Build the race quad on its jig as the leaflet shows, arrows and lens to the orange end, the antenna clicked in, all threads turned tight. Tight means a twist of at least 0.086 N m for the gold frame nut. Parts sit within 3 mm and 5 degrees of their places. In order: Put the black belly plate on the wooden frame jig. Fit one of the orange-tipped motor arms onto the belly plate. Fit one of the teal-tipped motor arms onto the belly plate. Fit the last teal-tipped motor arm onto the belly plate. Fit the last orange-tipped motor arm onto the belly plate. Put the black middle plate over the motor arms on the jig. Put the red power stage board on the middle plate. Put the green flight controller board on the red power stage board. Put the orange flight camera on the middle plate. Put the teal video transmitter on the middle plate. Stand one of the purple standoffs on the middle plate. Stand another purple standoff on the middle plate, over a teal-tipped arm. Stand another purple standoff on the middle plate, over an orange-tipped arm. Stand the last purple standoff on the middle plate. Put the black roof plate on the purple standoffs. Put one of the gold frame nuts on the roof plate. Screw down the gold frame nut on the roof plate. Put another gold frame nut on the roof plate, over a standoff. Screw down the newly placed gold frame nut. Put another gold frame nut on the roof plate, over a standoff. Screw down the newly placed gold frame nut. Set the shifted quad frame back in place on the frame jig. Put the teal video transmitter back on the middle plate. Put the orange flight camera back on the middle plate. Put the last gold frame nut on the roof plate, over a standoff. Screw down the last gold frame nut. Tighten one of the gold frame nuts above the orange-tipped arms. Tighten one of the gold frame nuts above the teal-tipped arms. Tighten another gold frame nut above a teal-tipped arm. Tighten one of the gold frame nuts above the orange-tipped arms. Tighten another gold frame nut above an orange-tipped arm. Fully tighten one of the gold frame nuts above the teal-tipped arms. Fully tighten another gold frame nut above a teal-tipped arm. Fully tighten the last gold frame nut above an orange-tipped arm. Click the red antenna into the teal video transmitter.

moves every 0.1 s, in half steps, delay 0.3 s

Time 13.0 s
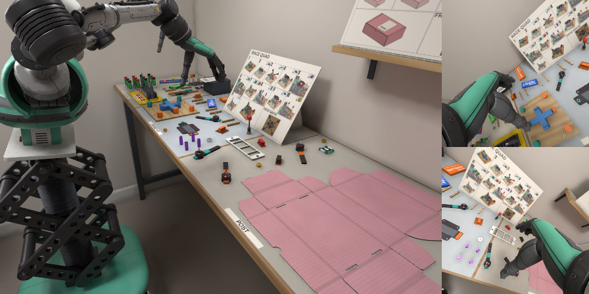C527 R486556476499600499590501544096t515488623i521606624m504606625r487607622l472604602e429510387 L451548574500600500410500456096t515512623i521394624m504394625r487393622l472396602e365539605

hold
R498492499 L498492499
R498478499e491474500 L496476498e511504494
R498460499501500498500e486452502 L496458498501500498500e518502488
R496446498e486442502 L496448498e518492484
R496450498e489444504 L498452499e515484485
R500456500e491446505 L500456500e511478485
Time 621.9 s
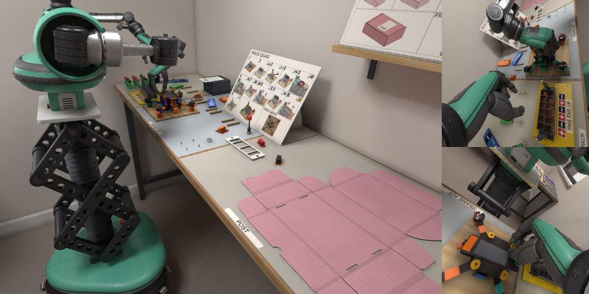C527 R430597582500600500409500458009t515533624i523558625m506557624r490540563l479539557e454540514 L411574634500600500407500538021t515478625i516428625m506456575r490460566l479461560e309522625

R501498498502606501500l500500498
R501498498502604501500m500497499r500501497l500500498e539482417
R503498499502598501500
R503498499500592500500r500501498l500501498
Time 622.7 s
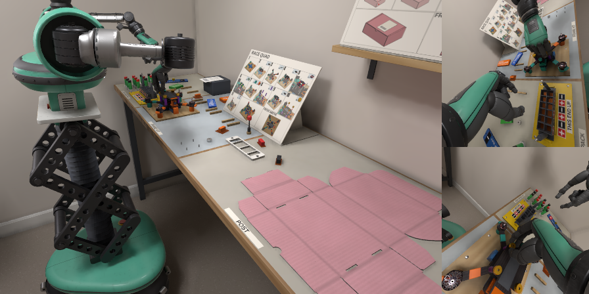C527 R430596581501600499438501579007t515535624i523558625m506556624r490541557l479540552e470535485 L411573634500600500407500538021t515478625i516428625m506456575r490460566l479461560e309522625

R500500500500586500500
R499500502500596500500r499502499l500501500
R499498502501604498500
R499498502501606498500
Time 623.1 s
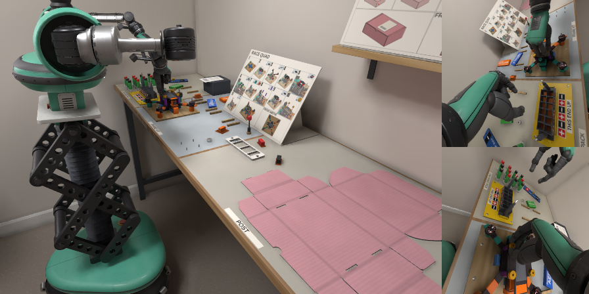C527 R430597581500600499493501600007t515535624i524558625m506556624r490542556l478541551e471530483 L411573634500600500407500538021t515478625i516428625m506456575r490460566l479461560e309522625

R499500502501600498500e464522576
R500500500498580499500
R498498499498554499500
R500498500498526499500
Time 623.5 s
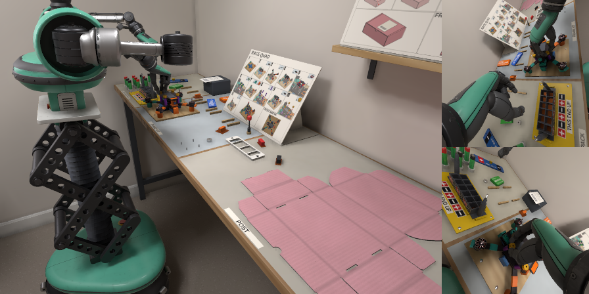C527 R430596581500600500561500579007t515535624i523558625m506556624r489543555l478542551e467536494 L411573634500600500407500538021t515478625i516428625m506456575r490460566l479461560e309522625

R500500500498508499500
hold
hold
Rt502505499i499496499m500497499
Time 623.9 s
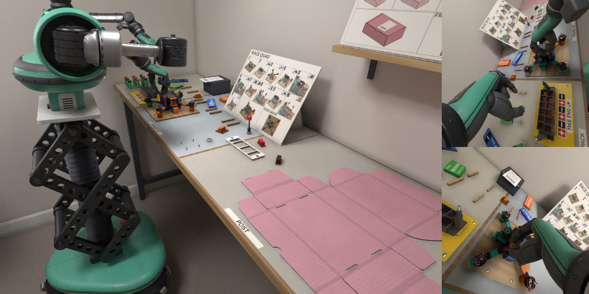C527 R430596582500600501588500548007t515535624i523558625m506556624r489543555l478542551e462539503 L411573634500600500407500538021t515478625i516428625m506456575r490460566l479461560e309522625

Rt500501500i500499500m500499500
R499498497t500499500i500501500m500501500
Rt500499500i500501500m500502500
Rt500498500i500502500m500502500
Rt500497500i500502500m500503500
Rt500496500i500505499m500506500r500498502l501499502
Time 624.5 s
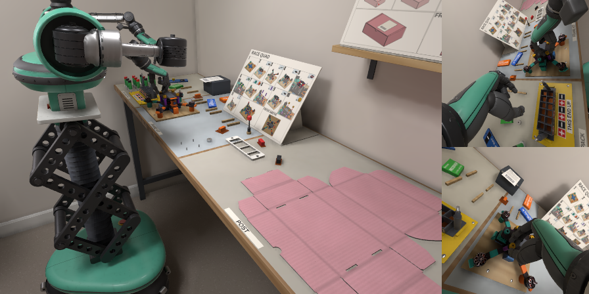C527 R430596582500600500588500547009t515534624i524559626m507557625r489543555l478542551e462539504 L411573634500600500407500538021t515478625i516428625m506456575r490460566l479461560e309522625

Rr500499504l500499502
Ri500503500m500504501r500498507l501498505
Rl500499503
R500498500500492500500r500500504l501499505
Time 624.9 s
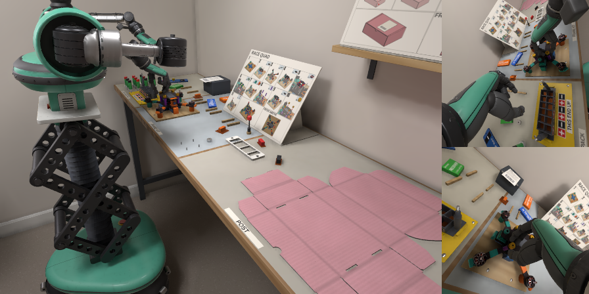C527 R430596581500600500588500547018t515530624i524563625m507562624r490542557l478542552e462539503 L411573634500600500407500538021t515478625i516428625m506456575r490460566l479461560e309522625

R500498500500472500500r500500502l501499504
R502500501500448500500r500500502
R503500499500420500500e533478438
R503498499499402502500r500500501
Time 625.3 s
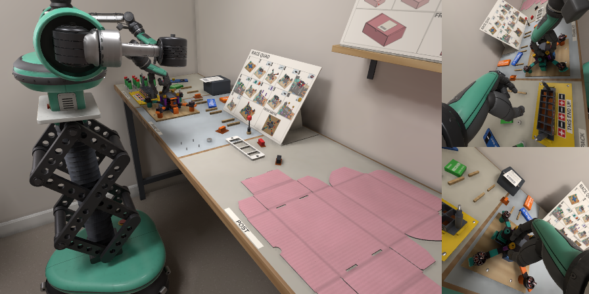C527 R430596582500600500586500551021t515529624i524565625m507565625r490541563l478540557e462539503 L411573634500600500407500538021t515478625i516428625m506456575r490460566l479461560e309522625

R501496498499394502500r500499501e529474427
R501498498502398501500
R502498501502408501500e513464462
R501498503501418503500
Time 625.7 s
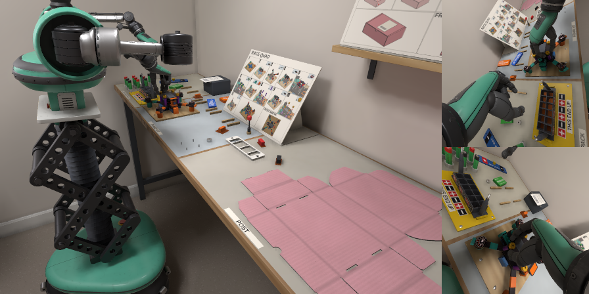C527 R430596581500600499541501591021t515529624i524565625m507565625r490541565l479539559e468535492 L411573634500600500407500538021t515478625i516428625m506456575r490460566l479461560e309522625

R501496503501422503500
R502498501502424501500
R502498501502424501500
R500500500499414502500e488564527
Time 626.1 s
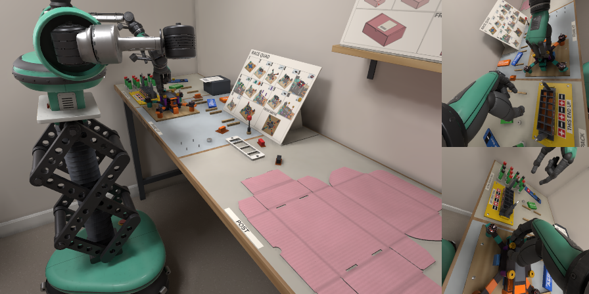C527 R430596581501600499476501597021t515529624i524565625m507565625r490540566l479539559e471529484 L411573634500600500407500538021t515478625i516428625m506456575r490460566l479461560e309522625

R498500499500402500500
R496500500500394500500
R496498503500392500500
R496500500500392500500e452502592
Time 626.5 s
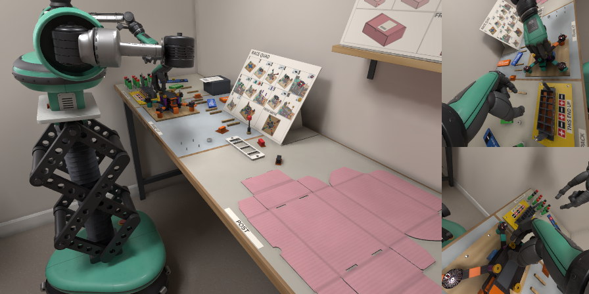C527 R430596581500600499425501566021t515529624i524565625m507565625r490540566l479539559e470536486 L411573634500600500407500538021t515478625i516428625m506456575r490460566l479461560e309522625

R496500500500396500500
R498500499499412497500
R500500500499432497500
R500498500499460497500
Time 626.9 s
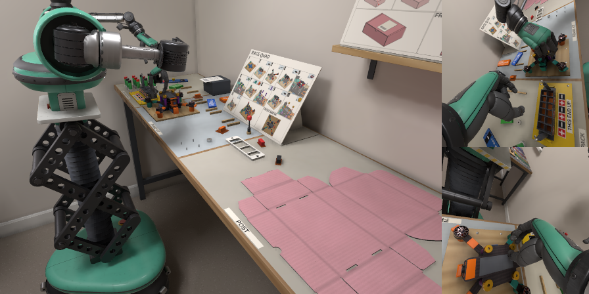C527 R430596582499600501400499494021t515529624i524565625m507565625r490540566l479539559e462542502 L411573634500600500407500538021t515478625i516428625m506456575r490460566l479461560e309522625

hold
hold
hold
R503502499t500501500i500498500m500498500
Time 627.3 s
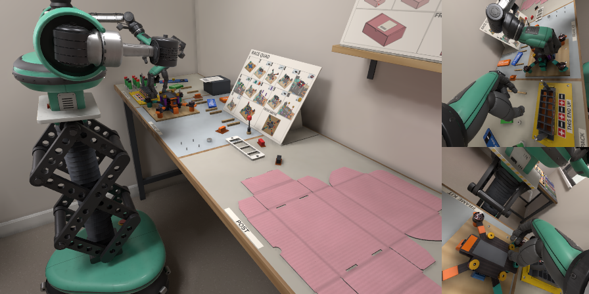C527 R429596582499600500411500454021t515529624i524565625m507565625r490540566l479539559e453541515 L410573634500600500407500538021t515478625i516428625m506456575r490460566l479461560e309522625

Rt500504500i500495500m500495500
Rt500504500i500495500m500495500
R500500500t500504500i500495500m500494500
Rt500501500i500499500m500499500
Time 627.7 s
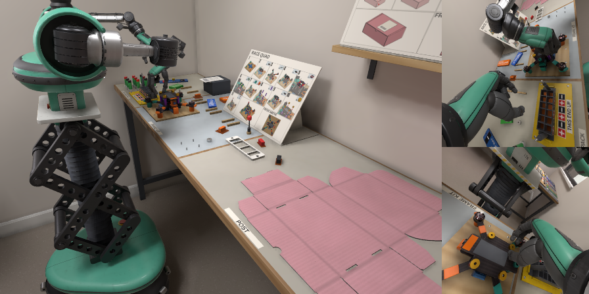C527 R430596582500600500411500454020t515529624i524564625m507564625r490540566l479539559e453540515 L411573634500600500407500538021t515478625i516428625m506456575r490460566l479461560e309522625

R498500499500502500500t501505499i499499499m500499499r500500499l500500499
R498500499500520500500t501509497i499497498m499498498r500500497l500500497e515496485
R500500500500546500500t501510497m499496498l501500497
R501500498500574500500t501511497i500496499m500496498r500500497
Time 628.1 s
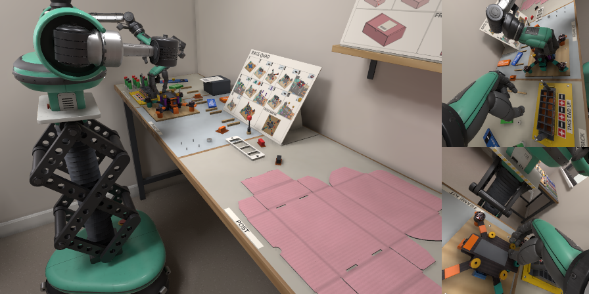C527 R430596582500600500411500454012t515531624i524559625m507559625r490540566l479539559e453540515 L411573634500600500407500538021t515478625i516428625m506456575r490460566l479461560e309522625

R502500496500594500500t502509497m500497499r500500497l501501498e555508416
R502498496502604501500l501501498
R502498496502606501500i499496499m500497499r500500497l500500498
R501498498502606501500i499495499l500500498e538478419
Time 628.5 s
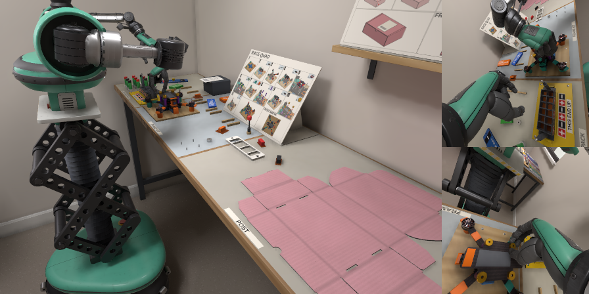C527 R430597582501600500400501492008t514534624i524558624m506557624r490540562l479539556e458541508 L411574634500600500407500538021t515478625i516428625m506456575r490460566l479461560e309522625

R503498499502604501500r500501497l500500498
R500498500502594501500
R500498500502584501500i498494498r500501498l500501498
R498498499502580501500e506474485
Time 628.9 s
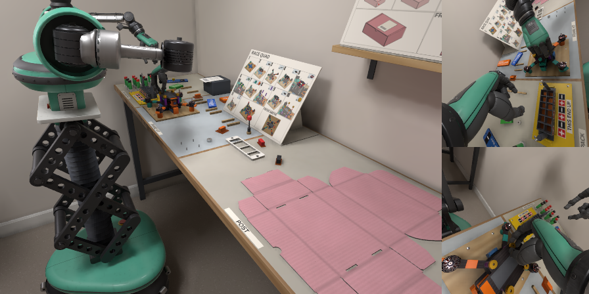C527 R430597582501600499423501564008t514535623i524558625m506557624r490540559l479540553e468540490 L411573634500600500407500538021t515478625i516428625m506456575r490460566l479461560e309522625

R498500499500580500500
R498500499500582500500t503508498r500502499l500501499
R500498500501588498500
R500498500501598498500
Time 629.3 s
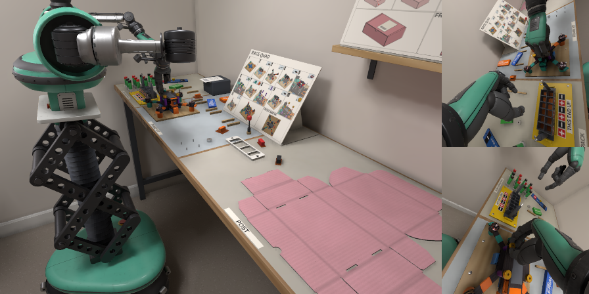C527 R430597581500600499475501597007t514535623i523559625m506556624r490541557l478541551e471532483 L411573634500600500407500538021t515478625i516428625m506456575r490460566l479461560e309522625

R499498502501606498500
R499500502500608500500t503509498i499493498e465526579
R497498501500594500500
R498498499499572497500
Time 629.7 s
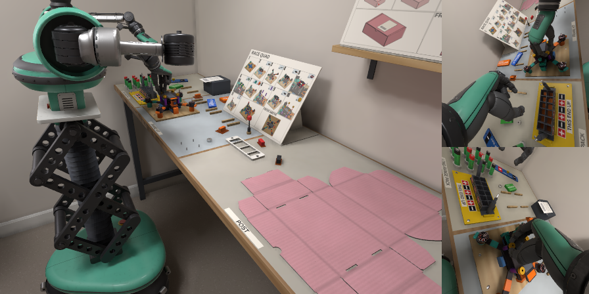C527 R430596581500600500541500591007t515535623i523559625m506555624r490543556l478542551e470535487 L411573634500600500407500538021t515478625i516428625m506456575r490460566l479461560e309522625

R498500499499544497500
R500498500498520499500
hold
R500500500
